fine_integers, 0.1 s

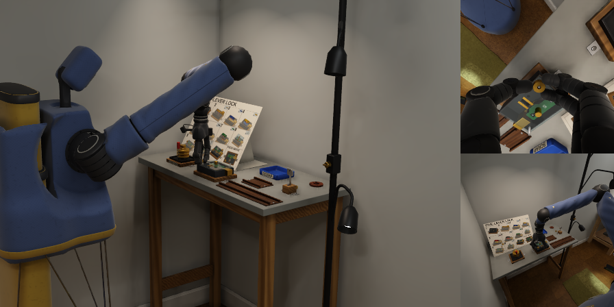R 638 8 911, 1 1 -100, 72 69 1, 13, tips 0 -19 158, 15 16 160, -15 17 160. Base. Camera -837 -2288 1658, 56 79 -25, 82 -57 1
63803,791,91142,12361,28845,121,1266,0,-1860,15812,1517,1632,15981,-1517,1682,15986,0,0,0

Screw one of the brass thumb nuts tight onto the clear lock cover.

63801,782,91384,6618,30616,109,1609,0,-1967,15797,1517,1717,15959,-1517,1807,15978,4,-2,3
